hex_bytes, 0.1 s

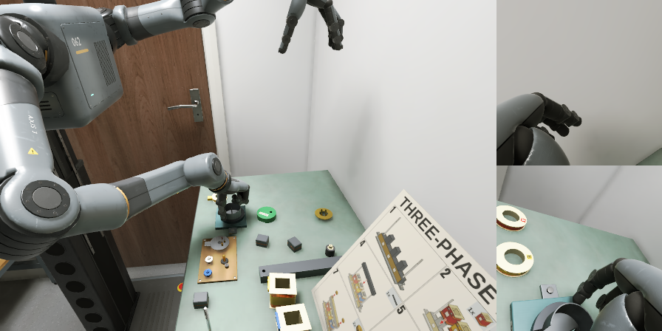R -74 512 648, -2 100 0, 63 2 77, 45, tips 17 4 123, 27 86 125, 6 44 66, -13 42 59. L 130 65 632, 0 100 -1, -100 0 -8, 96, tips 17 13 122, 29 -106 123, 6 -107 125, -18 -107 121. Camera 550, -3 49 87, 100 6 0

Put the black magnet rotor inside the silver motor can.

8008008008008008008737FF8138018008008008007F682C8027F4822800800800800800800000800800800800800800800800800800800800
